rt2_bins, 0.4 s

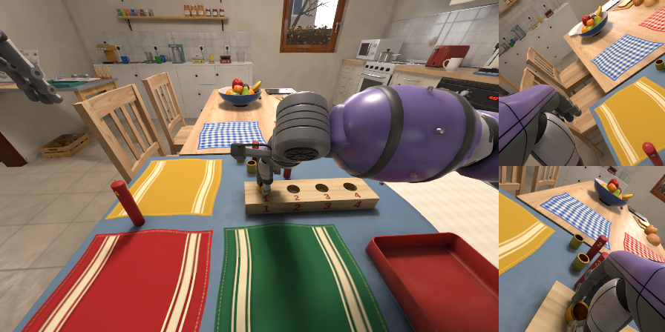R 553 -56 54, 4 5 -100, 100 1 4, 22, tips 15 26 125, 24 62 126, 6 64 125, -10 43 55. L 486 302 267, 0 0 -100, -100 0 0, 96, tips 15 12 123, 21 -106 124, 4 -106 125, -13 -107 122. Base. Camera 236 -4 332, 82 -4 -57, -5 -100 0

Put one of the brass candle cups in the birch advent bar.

0 128 128 127 128 128 128 235 128 128 128 128 128 128 128 128 128 128 128 128 128 128 128 128 128 128 0 128 128 128 128 128 128 128 128 128 128 128 128 128 128 128
